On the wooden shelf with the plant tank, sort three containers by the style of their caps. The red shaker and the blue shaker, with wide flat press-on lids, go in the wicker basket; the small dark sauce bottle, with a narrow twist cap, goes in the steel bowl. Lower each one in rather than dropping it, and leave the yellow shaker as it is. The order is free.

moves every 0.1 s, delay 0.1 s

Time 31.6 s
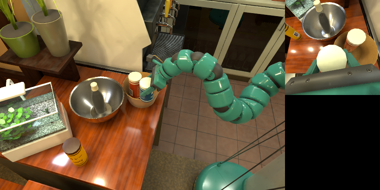C550 R502660395439579509515500599066e575639357

R510501543500507500500e496500524
R507500532500505500500
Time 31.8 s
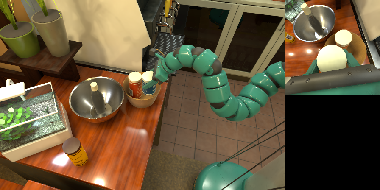C550 R505660406439579513520500598066e574640362

R505499520500503500500
R502499508
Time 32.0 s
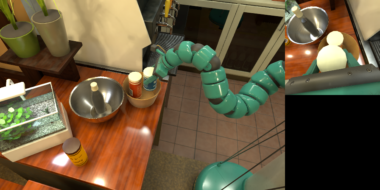C550 R506661412440579514523500597066e574640366

R501498501501501500500
R501498498
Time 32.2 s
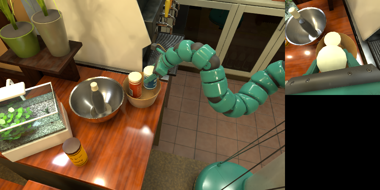C550 R506661414440579515524500597066e573640368

hold
R501501499
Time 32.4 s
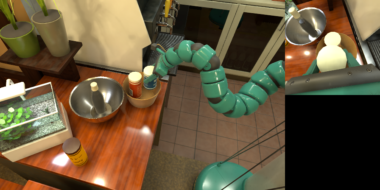C550 R506661413440579515524500597066e573640368

R500509501
R499520502
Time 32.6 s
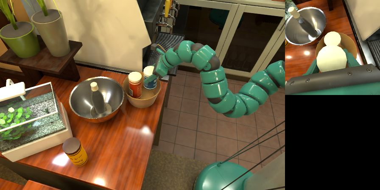C550 R506662413440579515524500597066e573640368

R498530503
R498536502
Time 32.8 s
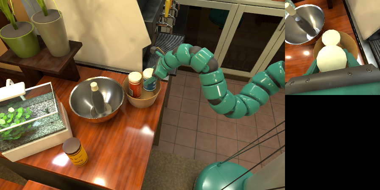C550 R505667415440579515524500597066e574643368

R498539501
R498534501
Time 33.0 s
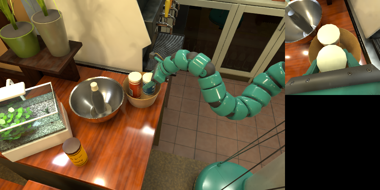C550 R505676415440579515524499597066e576648369

R499528500e505523506
R499519500e503519506
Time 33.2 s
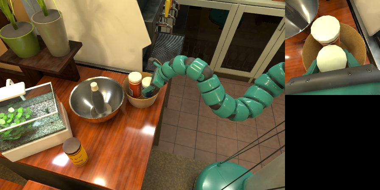C550 R504683416440579515524500597066e578653370

R499513499
R500509498
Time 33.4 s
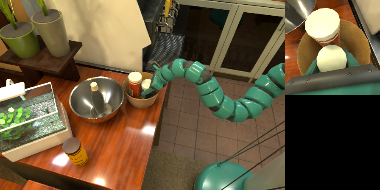C550 R503687416440579515524500597066e579658371

R501506498
R501503498500500500517
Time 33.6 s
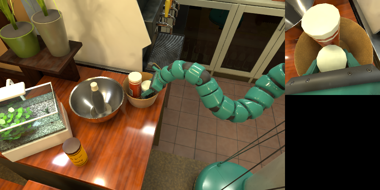C550 R503689416440579515524500597066e579659371

hold
hold
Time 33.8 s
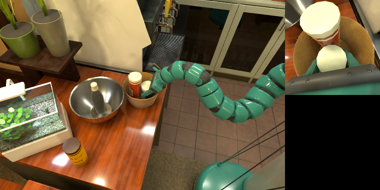C550 R503689416440578515525500597066e580660371

hold
hold
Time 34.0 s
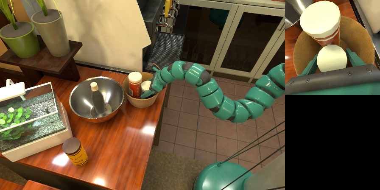C550 R503689416440579515525500597083e580660371

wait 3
R505490498
R510480497
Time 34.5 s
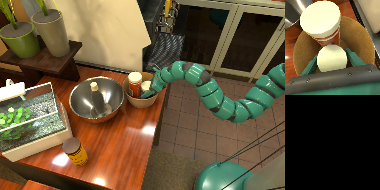C550 R504689416440579515525500597083e580660371

R515469495
R519460495500500500505e498471486
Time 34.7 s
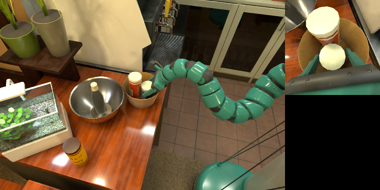C550 R506684415440579515524500597083e580658370

R521456493e499459481
R523456493500500500511e498459481
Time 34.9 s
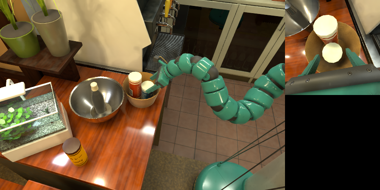C550 R510675414440578515524500597083e579653367

R524460492
R522463493500501499513
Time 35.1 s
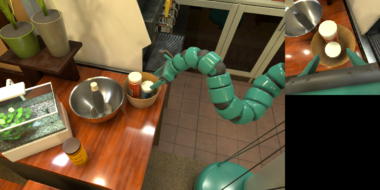C550 R515667413439578515524500597095e580644363

R517473495
R512481497
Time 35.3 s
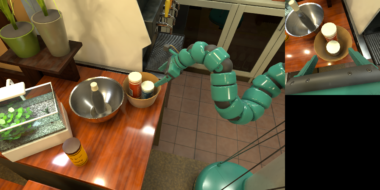C550 R520659412440578515524500597099e579639361

R506490498
R502496498
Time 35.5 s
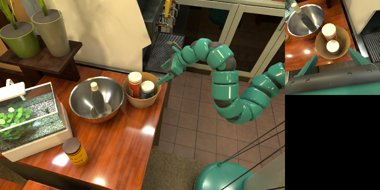C550 R522656411440578515524500597099e578637360

R501499499500500500500
hold
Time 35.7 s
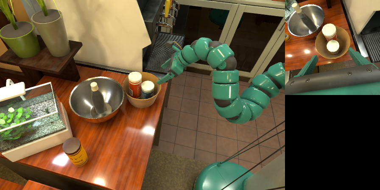C550 R522656411440579515524500597099e578636360

hold
R501499498
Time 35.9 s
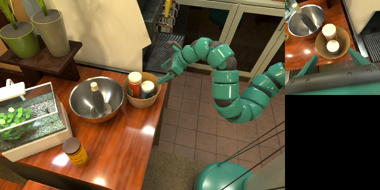C550 R522656411440579515524500597099e578636360

hold
hold
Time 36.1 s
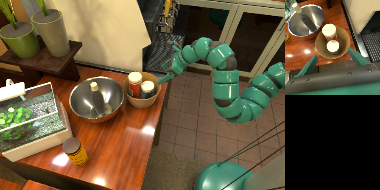C550 R522656411440579515524500597099e578636360

hold
hold
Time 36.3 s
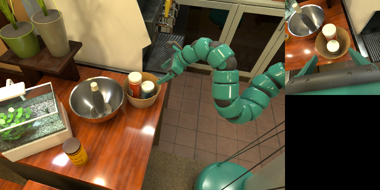C550 R522656411440579515524500597099e578636360

done
